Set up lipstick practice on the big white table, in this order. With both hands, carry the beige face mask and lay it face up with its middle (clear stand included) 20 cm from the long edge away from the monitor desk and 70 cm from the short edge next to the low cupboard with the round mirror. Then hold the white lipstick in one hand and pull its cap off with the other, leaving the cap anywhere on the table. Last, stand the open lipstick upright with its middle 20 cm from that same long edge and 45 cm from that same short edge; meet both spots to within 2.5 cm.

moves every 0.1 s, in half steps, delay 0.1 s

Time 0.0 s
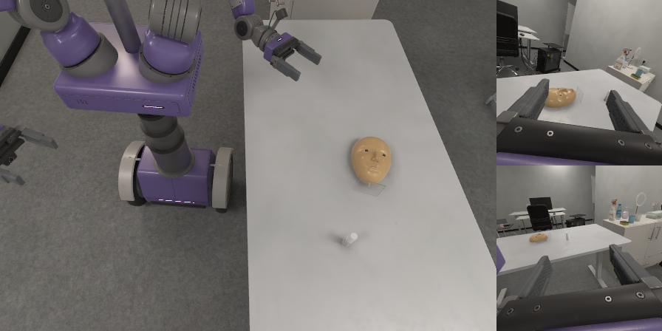C561 R388643333595507470471487405094e322570380 L546650415574507433433491426094e474591497

hold
R500504500 L500504500
R500514500e500514500 L500514500e500514500
R500528500e500530502 L500528500e500528500
R500542500e500542500 L500542500e500542500
R500550500e499548496 L500550500e501550502
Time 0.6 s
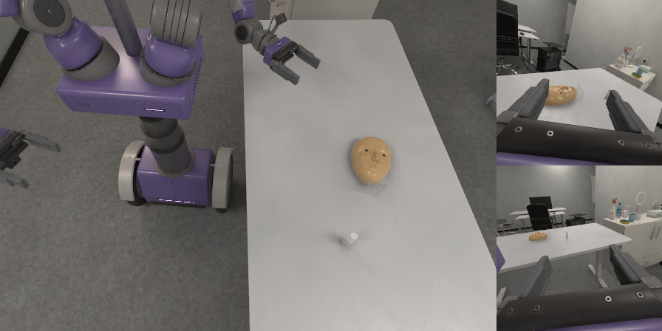C561 R388647333595507470471487405094e322574380 L546655415574507433433491426094e474595497

R500550500e499548496 L500550500e501550502
R500546500e499544498 L500546500e502546500
R500540500e500540500 L500542500e500540500
R500538500e500538502 L500538500e500538500
R500536500e500538502 L500536500e498536500
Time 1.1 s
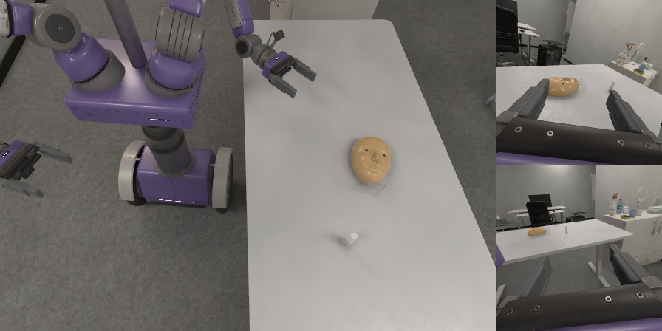C561 R388659333595507470471487405094e322587379 L546667415574507433433491426094e474608498

R500538500e500538500 L500538500e500538500
R500538500e502538500 L500538500e500538500
R500540500e500540500 L500540500e500540500
R500536500e501538502 L500536500e498536500
R500526500e503528507 L500526500e497524497
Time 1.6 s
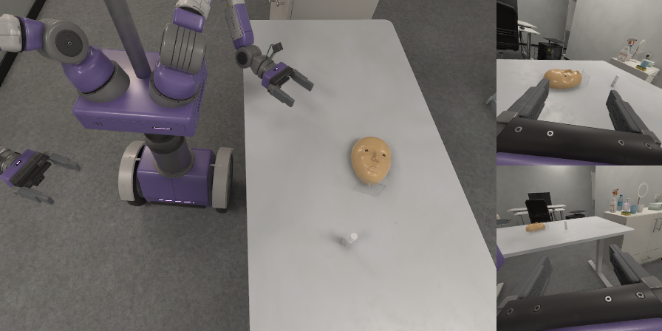C561 R388671333595507470471487405094e322597379 L546679415574507433433491426094e474619498

R500512500
L500502500
hold
hold
hold
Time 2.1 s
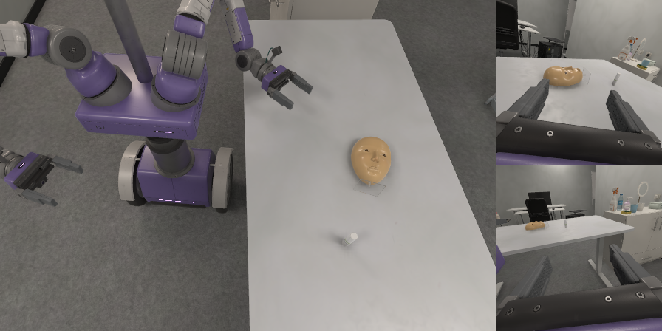C561 R388673333595507470471487405094e322601380 L546681415574507433433491426094e474622497

L505500489508506494497
L511500478517514488492
L518500467526522484500
L520500459534528479493
L523500454536530476500
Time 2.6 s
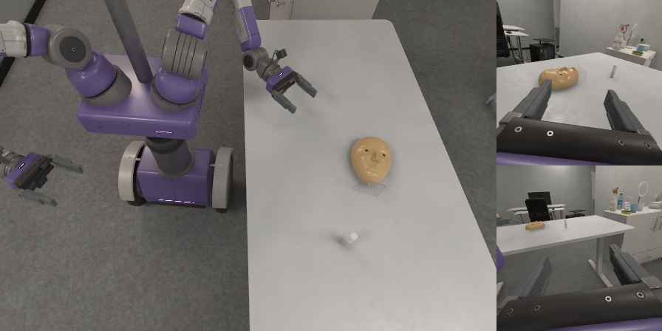C561 R388673333595507470471487405094e322601380 L549681410566511425424509435080e479620495

L523500454539530474495
L523500456539530474500
L523500456536530476494
L522502458536528476500
L522504458536528476494
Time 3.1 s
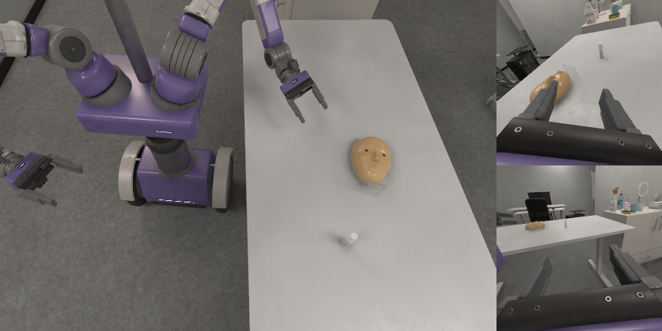C561 R388673333595507470471487405094e322601380 L555681397546526415417546469069e494610485

L522504458536530476500
L524504458538530476495
L524504460538530476500
L523506462536530476495
L525510463536530476500
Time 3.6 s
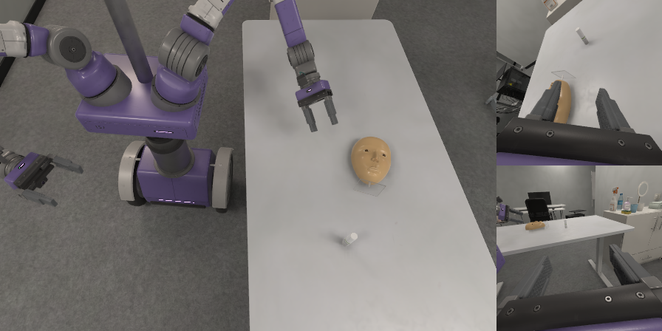C561 R388673333595507470471487405094e322601380 L562682386531547417429569513053e505599468

L526510461536530476495
L526510461539528474500
L527510463539528474496
L527510465536530476500
L527512463536530476496
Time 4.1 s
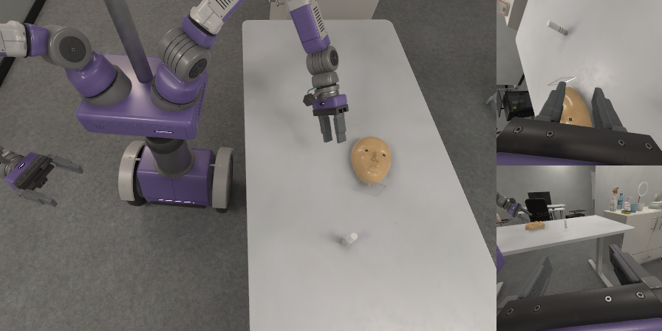C561 R388673333595507470471487405094e322601380 L569685375523569431456570555044e512591447

L529512464536528476500
L529512466538528476495
L529512466539530474500e508500430
L529510464536530476496e508506438
L526510469534526479500e510510449
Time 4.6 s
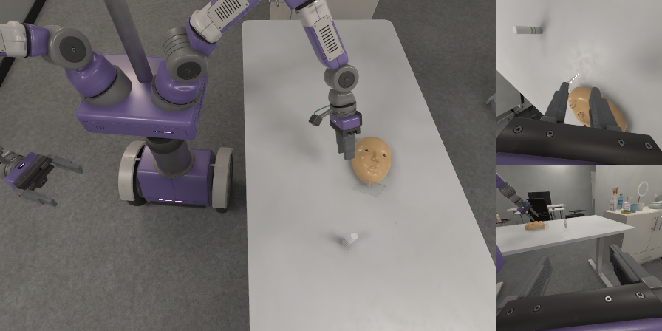C561 R388673333595507470471487405094e322601380 L577688365524584452491551585031e515588426

L521508470529524480500e511512463
L523510472529524480495e515518473
L527510471532526479500e518524473
L528510469532526477500e519526472
L524506475527520480500e515522473
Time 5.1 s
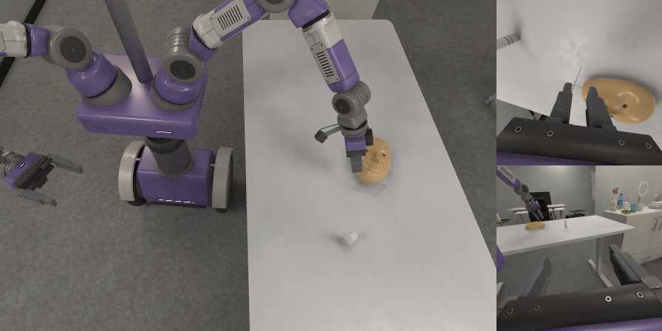C561 R388673333595507470471487405094e322601380 L584691357532590471521523595026e519593415

L518502484520514486500e509516478
L510502492510508492500e505508489
L502502499505502497497
L500500500500500500497
L500500500500500500497
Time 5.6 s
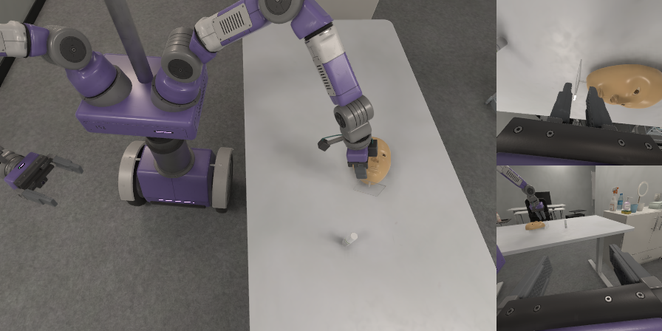C561 R388673333595507470471487405094e322601380 L587692354538590479531509595026e522597411

hold
L500500500
hold
hold
L503510497
L506524493
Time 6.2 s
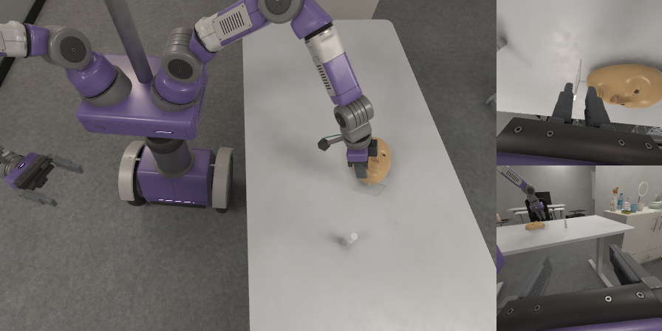C561 R388673333595507470471487405094e322601380 L587692354538590479531509595023e522597411

L508538492
L511544490
L513542489e525542500
L512536491e523540505
L510526494e517530506
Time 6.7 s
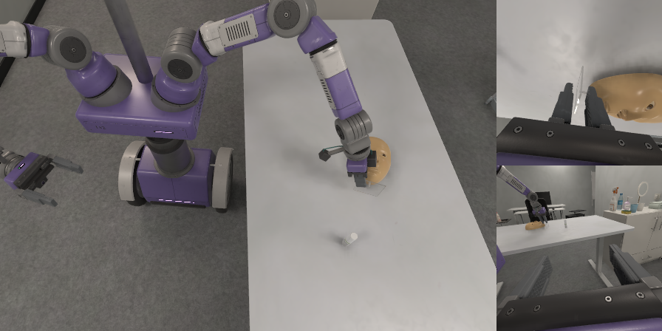C561 R388673333595507470471487405094e322601380 L590702351538590479531509595023e527605409

L507516497500500500477e512520503
L504510499e508514502
Le505508505
hold
hold
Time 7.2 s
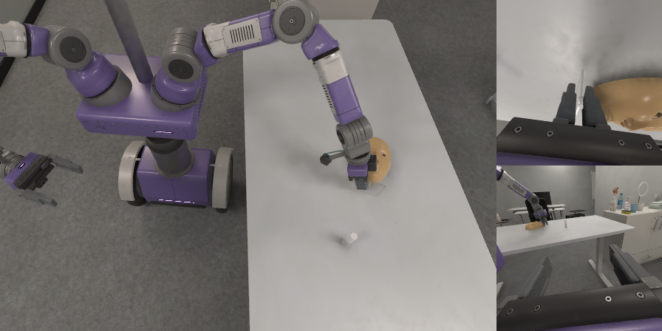C561 R388673333595507470471487405094e322601380 L591706350538590480531509595009e530611411

L500500500
hold
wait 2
L487502503498508500500
L472502508498518501500e502496535
L456504512498528501500e504500554
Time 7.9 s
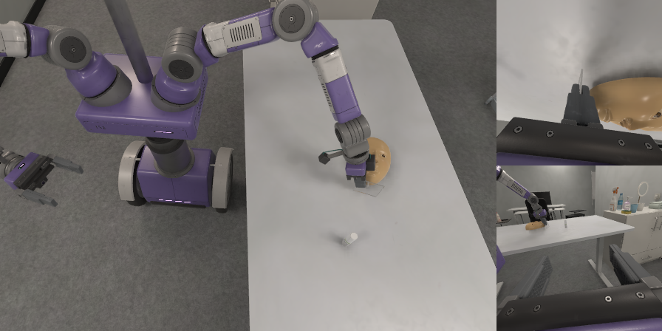C561 R388673333595507470471487405094e322601380 L589706351537590477535509593003e530610411

L447504514498536501500e504502564
L443504517500540502500e501502566
L445504518500542502500
L446504520500542502500
R504500501 L448504523500542502500
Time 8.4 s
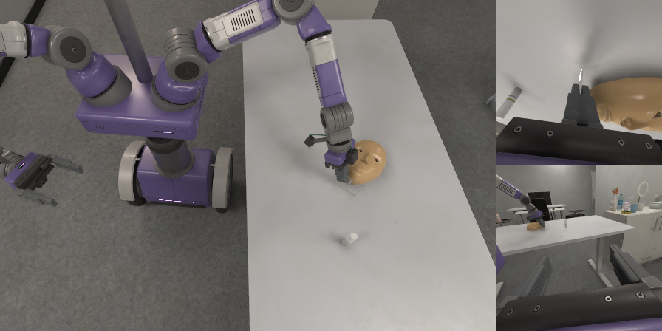C561 R388673333595507470471487405094e322601380 L575706355527590466565509576003e529609427

R522500501 L451504526500540502500
R547502503 L453504526500540502500
R573504503 L455504526501542502500
R592506503 L459504527501542502500
R602506503 L463504528500540502500
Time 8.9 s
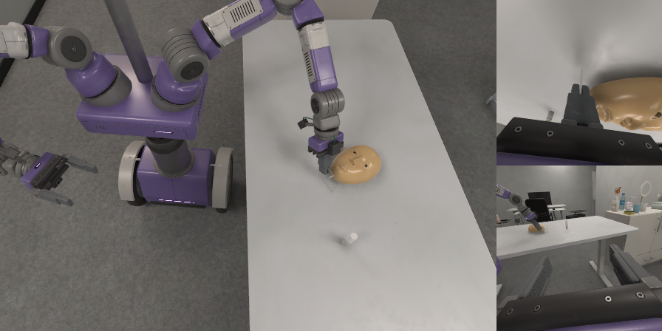C561 R400674333595507470471487405094e325602377 L562706362512590458589509545003e528611442

R601506505 L464504531500540502500
R601506505 L466504531501542502500
R601506505 L471504528501540502500
R602506503 L478504524501532502500
R601506505 L484504517500524502521
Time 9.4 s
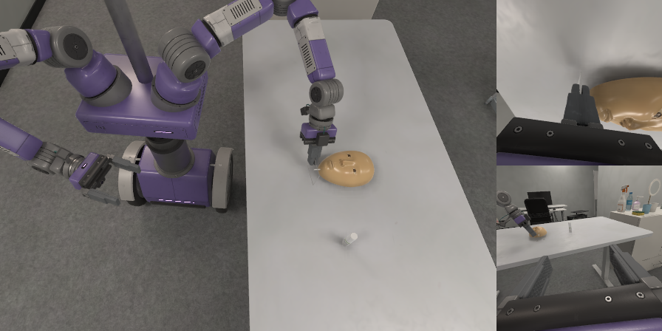C561 R428676335595507470471487405094e334607366 L554706370496590457599509510003e526619455

R601506505 L491504510
R601506507 L497500503501504502522
R600506511 L501486502
R600508513 L503464507
R599510517503496507500 L504442511
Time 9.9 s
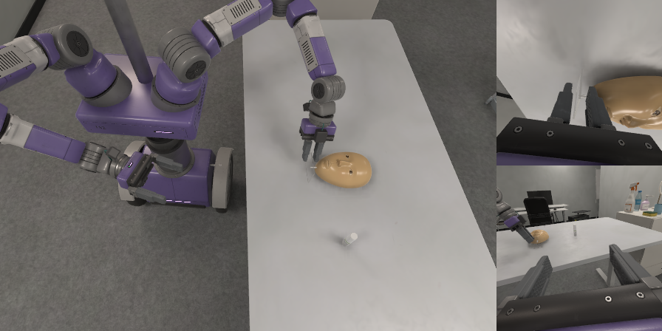C561 R457678337595507470471487405094e352614355 L553703372492590458599510502025e525621458

R598512521505492513500 L506432512500498500507
R597516523508490518500 L519446506502486500500
R597518526510488521500 L531468499504470501508
R596518528509488523500 L543486493504458501500
R595518532509488523500 L549498491504452501509
